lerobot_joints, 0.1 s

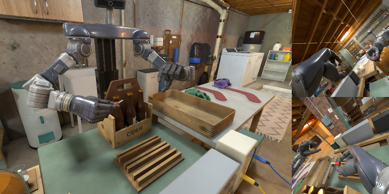R joints 61 58 -70 71 124 -58 8, 576 -196 242, -10 96 -26, 99 10 -3, 3, tips 15 33 124, 16 58 125, 7 45 63, -11 43 56, -22 42 51. L joints 25 60 -58 65 137 -40 -89, 640 -36 317, 40 -77 -49, -10 49 -86, 20, tips 15 -23 125, 15 -72 125, 6 -43 74, -10 -40 66, -22 -40 59. Torso joints 590. Base. Camera 1034 -359 463, -78 51 -36, 53 85 3
{"right_j1.pos": 60.8, "right_j2.pos": 57.7, "right_j3.pos": -69.9, "right_j4.pos": 71.1, "right_j5.pos": 123.6, "right_j6.pos": -58.4, "right_j7.pos": 7.7, "right_grip.pos": 3, "right_thumb_x.pos": 15.3, "right_thumb_y.pos": 33.5, "right_thumb_z.pos": 124.0, "right_index_x.pos": 16.5, "right_index_y.pos": 58.2, "right_index_z.pos": 125.4, "right_middle_x.pos": 6.6, "right_middle_y.pos": 44.8, "right_middle_z.pos": 63.1, "right_ring_x.pos": -10.5, "right_ring_y.pos": 43.2, "right_ring_z.pos": 55.8, "right_little_x.pos": -21.8, "right_little_y.pos": 41.7, "right_little_z.pos": 51.2, "left_j1.pos": 24.9, "left_j2.pos": 59.8, "left_j3.pos": -58.4, "left_j4.pos": 65.1, "left_j5.pos": 136.8, "left_j6.pos": -39.9, "left_j7.pos": -88.5, "left_grip.pos": 20, "left_thumb_x.pos": 15.0, "left_thumb_y.pos": -22.7, "left_thumb_z.pos": 124.7, "left_index_x.pos": 15.3, "left_index_y.pos": -71.6, "left_index_z.pos": 125.2, "left_middle_x.pos": 6.4, "left_middle_y.pos": -43.0, "left_middle_z.pos": 73.8, "left_ring_x.pos": -9.7, "left_ring_y.pos": -40.3, "left_ring_z.pos": 65.7, "left_little_x.pos": -21.6, "left_little_y.pos": -39.7, "left_little_z.pos": 58.7, "t1.pos": 590.3, "forward.pos": 0.0, "left.pos": 0.0, "turn_left.pos": 0.0}

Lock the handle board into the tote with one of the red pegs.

{"right_j1.pos": 71.1, "right_j2.pos": 55.9, "right_j3.pos": -74.9, "right_j4.pos": 80.4, "right_j5.pos": 116.6, "right_j6.pos": -57.4, "right_j7.pos": 10.5, "right_grip.pos": 0, "right_thumb_x.pos": 16.6, "right_thumb_y.pos": 47.8, "right_thumb_z.pos": 119.1, "right_index_x.pos": 18.7, "right_index_y.pos": 43.0, "right_index_z.pos": 119.8, "right_middle_x.pos": 6.6, "right_middle_y.pos": 44.8, "right_middle_z.pos": 63.0, "right_ring_x.pos": -10.7, "right_ring_y.pos": 43.0, "right_ring_z.pos": 55.6, "right_little_x.pos": -20.9, "right_little_y.pos": 41.1, "right_little_z.pos": 51.5, "left_j1.pos": 24.9, "left_j2.pos": 59.9, "left_j3.pos": -58.3, "left_j4.pos": 65.0, "left_j5.pos": 136.8, "left_j6.pos": -39.9, "left_j7.pos": -88.5, "left_grip.pos": 20, "left_thumb_x.pos": 15.1, "left_thumb_y.pos": -22.7, "left_thumb_z.pos": 124.7, "left_index_x.pos": 14.4, "left_index_y.pos": -71.7, "left_index_z.pos": 125.0, "left_middle_x.pos": 6.4, "left_middle_y.pos": -43.8, "left_middle_z.pos": 74.5, "left_ring_x.pos": -9.8, "left_ring_y.pos": -40.3, "left_ring_z.pos": 65.3, "left_little_x.pos": -20.8, "left_little_y.pos": -38.9, "left_little_z.pos": 59.4, "t1.pos": 590.0, "forward.pos": -0.1, "left.pos": 0.1, "turn_left.pos": 0.0}
